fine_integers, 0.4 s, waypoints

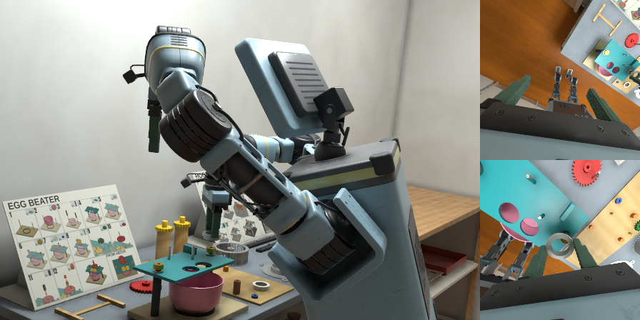R 416 -287 1034, 1 0 -100, 54 -84 1, 51. L 406 161 1332, 0 0 -100, 0 -100 0, 110. Base. Camera -104 1510 1544, 24 -96 -16, -96 -26 9
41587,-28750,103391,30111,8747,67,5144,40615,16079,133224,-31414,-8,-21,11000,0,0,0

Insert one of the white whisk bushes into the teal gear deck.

42205,-20811,103464,28537,13143,50,4168,40634,16080,133186,-31421,-8,-14,11000,-5,18,-2
